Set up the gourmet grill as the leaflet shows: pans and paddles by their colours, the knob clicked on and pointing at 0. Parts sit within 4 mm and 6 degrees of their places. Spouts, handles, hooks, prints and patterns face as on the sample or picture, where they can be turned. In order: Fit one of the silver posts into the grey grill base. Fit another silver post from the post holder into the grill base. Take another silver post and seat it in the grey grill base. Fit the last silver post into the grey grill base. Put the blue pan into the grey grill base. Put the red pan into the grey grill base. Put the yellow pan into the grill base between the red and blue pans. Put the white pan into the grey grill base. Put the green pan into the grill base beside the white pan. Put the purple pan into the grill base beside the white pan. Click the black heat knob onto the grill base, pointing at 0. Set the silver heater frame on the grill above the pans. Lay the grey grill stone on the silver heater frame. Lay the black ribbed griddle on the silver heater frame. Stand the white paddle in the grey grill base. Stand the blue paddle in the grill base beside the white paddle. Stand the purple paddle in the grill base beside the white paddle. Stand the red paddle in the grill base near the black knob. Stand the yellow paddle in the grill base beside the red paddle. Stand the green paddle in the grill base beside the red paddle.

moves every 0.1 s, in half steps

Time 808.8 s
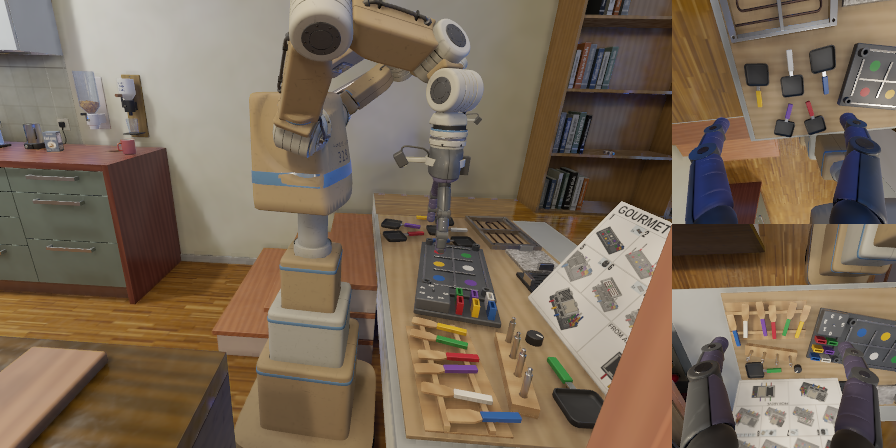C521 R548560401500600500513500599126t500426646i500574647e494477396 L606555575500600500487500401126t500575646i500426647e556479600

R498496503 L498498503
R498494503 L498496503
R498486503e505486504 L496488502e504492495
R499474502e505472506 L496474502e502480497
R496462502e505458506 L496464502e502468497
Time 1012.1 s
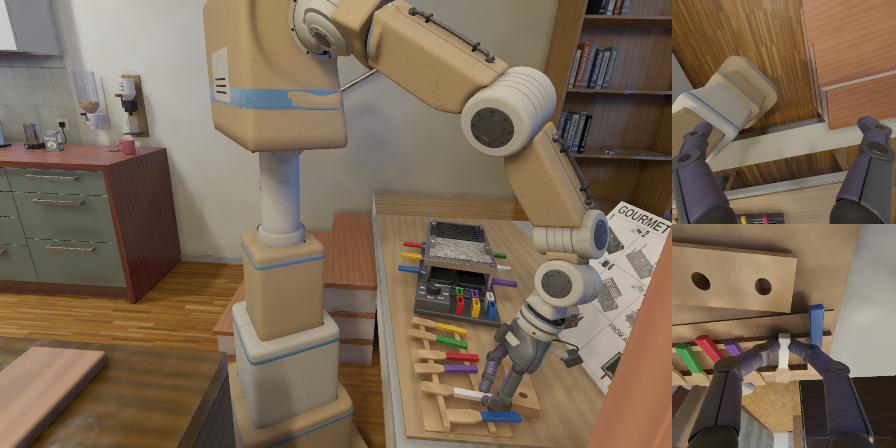C521 R569619366470595507478500402007t500488645i500512646e557506371 L444586572500600500526499596126t500590636i500410637e410480599

R497442498496502485500t500507497i500487495
R494426501494500471500
R496418512493500462500t500510495i500485493
R499422524493500462500t500513494i500481491
R505430536492500464500t500515493i500478489
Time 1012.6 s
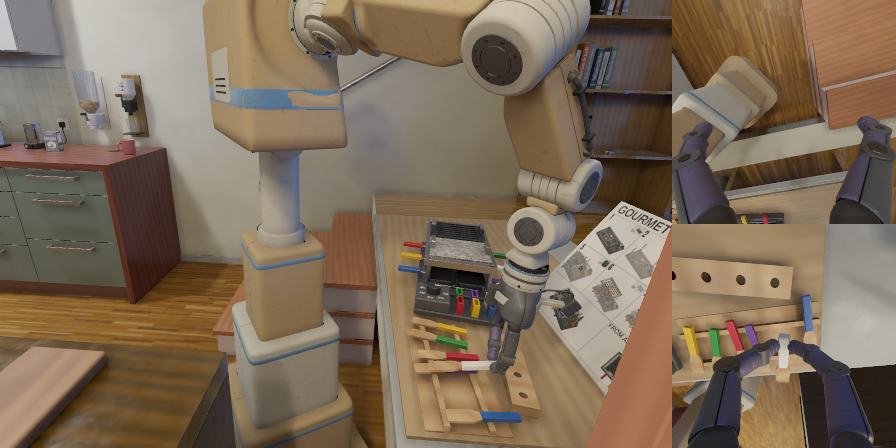C521 R570602367495600501477500403008t500487645i500512646e547486350 L444585572500600501526499596126t500590636i500410637e410479599

R512438547492500464500t500517491i500475486
R517450558492502464500t500520490i500472484
R519462564492502464500t500522488i500470482
R520474570490500463500t500516492i500477487
R520484573490500463500t500515492i500478487
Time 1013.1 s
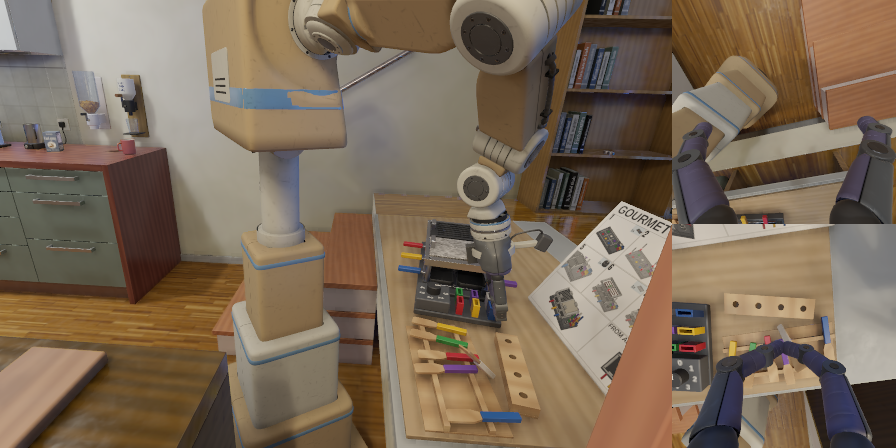C521 R575590382528596493477500403000t500493643i500504642e544483348 L444586572500600501526499596126t500590636i500410637e410480599

R516490559493500470500t500497502i500503503e539526534
R507496528496500485500t500505498i500491497
R502496507499500494500t500496502i500505503
Rt500504499i500494498
Rt500496502i500505503
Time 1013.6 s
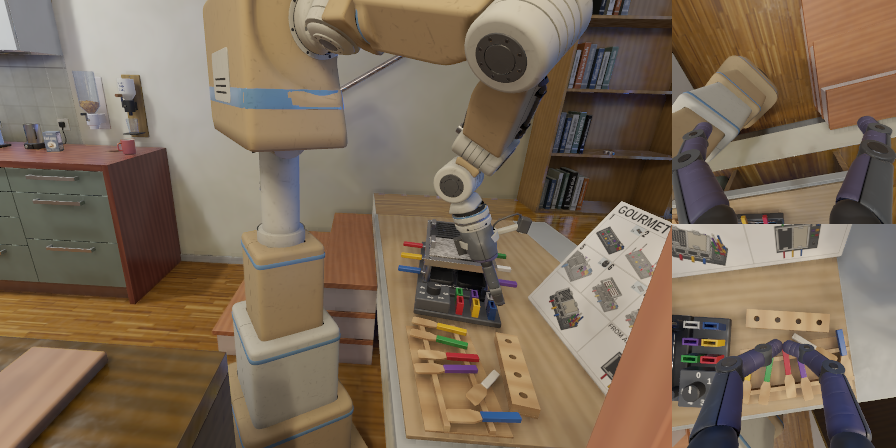C521 R578589390541591490476500403000t500491645i500505644e549486352 L444586572500600500526499596126t500590636i500410637e410479599

R497502498499508502500t500496501i500506502
R498506496499520504500t500493501i500509502
R498508493498530506500t500493501i500510501
R497510490497536508500t500494500i500508500
R496512489498538509500
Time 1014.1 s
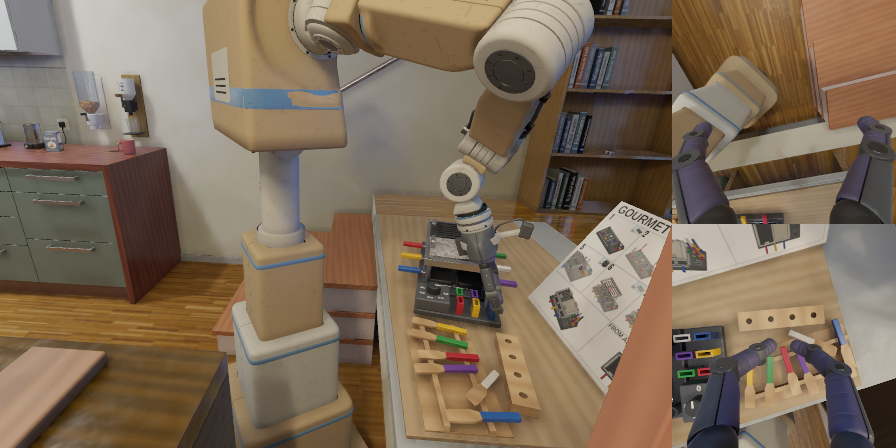C521 R578591389535592482458498409017t500482646i500516647e555489358 L444586572500600501526499596126t500590636i500410637e410480599

R496512489498538509500
R496512489498540509500
R496512489498540509500
R497512490500540510500
R497512490501540508500
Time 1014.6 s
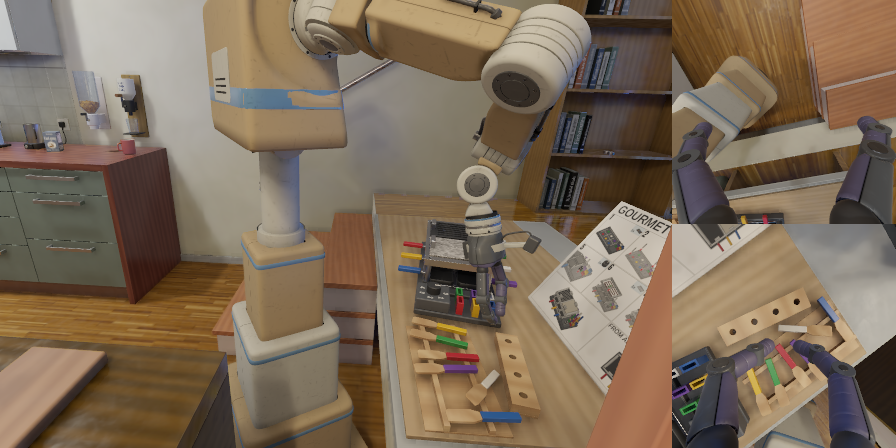C521 R576595386519594472430493429021t500481646i500518646e560493365 L444586572500600500526500596126t500590636i500410637e410479599

R496512489501540508500
R495512486503540510500
R497512488504538508500
R497512490504538508500
R497512490504538508500
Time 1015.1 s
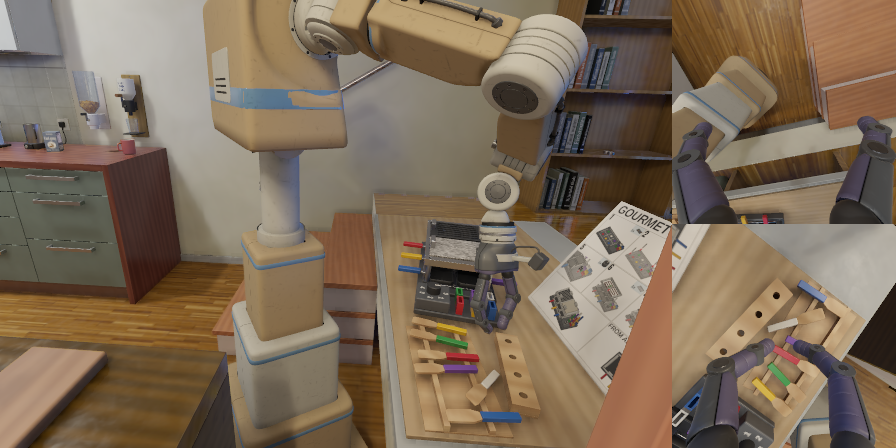C521 R575599383501596471410488458021t500481646i500518646e561494368 L444586572500600500526499596126t500590636i500410637e410479599

R497510488505540506500
R495510486505538506500
R495512486505538506500
R497512488506538505500
R497512488506538505500
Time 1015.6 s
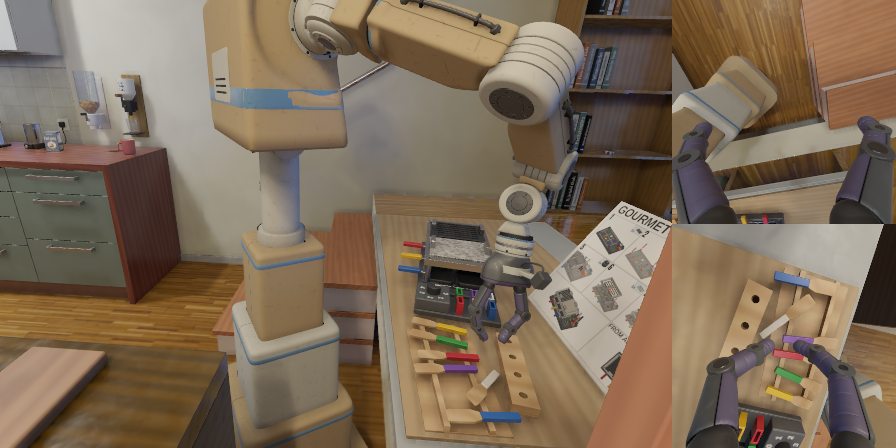C521 R575602381486596478402483491021t500481646i500518646e560496368 L444586572500600500526499596126t500590636i500410637e410479599

R497512488508540506500
R494512488509540504500
R495512486508538503500
R495510486508538503500
R495512486508540503500
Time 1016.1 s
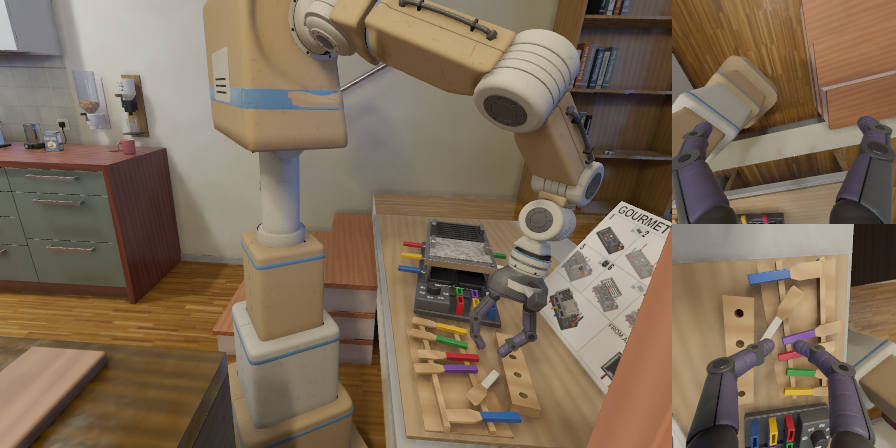C521 R574606378476597492406478525021t500481646i500518646e559498367 L444586572500600500526499596126t500590636i500410637e410479599

R494512488509538502500
R494512488509538502500
R495510486509538502500
R495512486510540500500
R492512487508538499500
